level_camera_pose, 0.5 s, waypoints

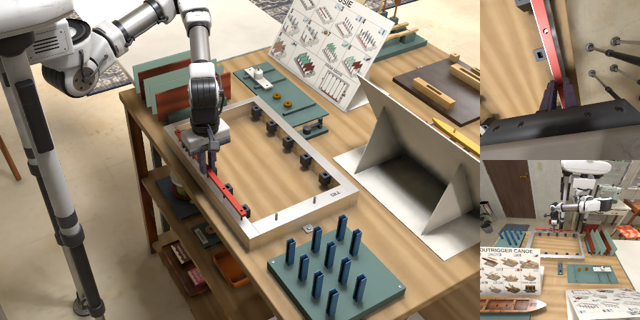R -85 910 1032, 0 100 0, -87 0 -50, 14. Base. Camera 992, 0 65 76, 100 0 0
R479727508500600500413500450014 B500500500

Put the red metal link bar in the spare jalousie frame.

R479729508500600500413500450000
